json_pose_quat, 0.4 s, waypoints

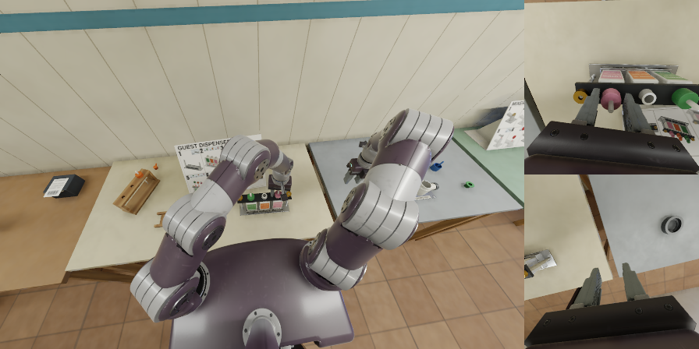R 368 -456 1068, 0 1 -100, -10 -99 -1, 38. L 389 -138 987, 0 0 -100, 21 98 0, 42. Base. Camera 13 -13 1710, 56 -8 -82, -14 -99 0
{"right": {"position": [0.368, -0.456, 1.068], "rotation": [0.003, -0.999, 0.052, 0.001], "gripper": 0.038}, "left": {"position": [0.389, -0.138, 0.987], "rotation": [0.002, 0.108, 0.994, 0.000], "gripper": 0.042}, "base": [0.000, 0.000, 0.000]}

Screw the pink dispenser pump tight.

{"right": {"position": [0.368, -0.455, 1.068], "rotation": [0.003, -0.999, 0.051, 0.001]}, "left": {"position": [0.389, -0.138, 0.986], "rotation": [0.000, -0.371, 0.929, -0.001]}}
